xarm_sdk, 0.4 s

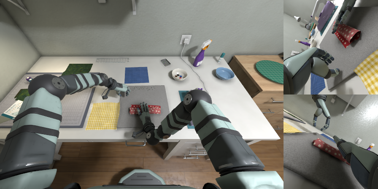R 486 11 125, 46 36 -81, 88 -10 46, 25, tips 47 87 63, 23 120 81, 4 129 86, -15 122 82. L 616 123 188, 16 2 -99, -16 99 0, 30, tips 13 -18 104, 18 -60 105, 3 -61 105, -11 -62 102. Base. Head 0 52. Camera 131 1 817, 61 0 -79, 0 -100 0
right.set_servo_cartesian([486.2, 11.4, 125.5, 150.5, -21.6, 95.3])
right.set_gripper_position(264)
right.move_thumb(46.8, 86.9, 62.7)
right.move_index(22.8, 120.0, 81.3)
right.move_middle(3.8, 129.1, 85.6)
right.move_ring(-14.6, 121.8, 81.9)
left.set_servo_cartesian([616.3, 122.9, 187.6, -179.8, 9.3, -170.6])
left.set_gripper_position(313)
left.move_thumb(12.7, -18.1, 104.2)
left.move_index(17.5, -60.2, 105.1)
left.move_middle(3.2, -60.6, 105.0)
left.move_ring(-10.8, -61.7, 102.5)
base.move(0.0, 0.0, 0.0)
head.move(0.1, 52.0)

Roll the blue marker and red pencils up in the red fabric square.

right.set_servo_cartesian([476.7, 12.1, 116.4, 150.6, -21.6, 95.3])
right.set_gripper_position(263)
right.move_thumb(47.1, 87.2, 62.4)
right.move_index(22.9, 120.0, 81.3)
right.move_middle(3.8, 129.3, 85.2)
right.move_ring(-14.5, 121.7, 82.0)
left.set_servo_cartesian([616.6, 123.1, 187.4, -179.8, 9.3, -170.6])
left.set_gripper_position(318)
left.move_thumb(12.8, -17.9, 104.2)
left.move_index(17.6, -60.1, 105.1)
left.move_middle(3.2, -60.5, 105.1)
left.move_ring(-10.8, -61.6, 102.5)
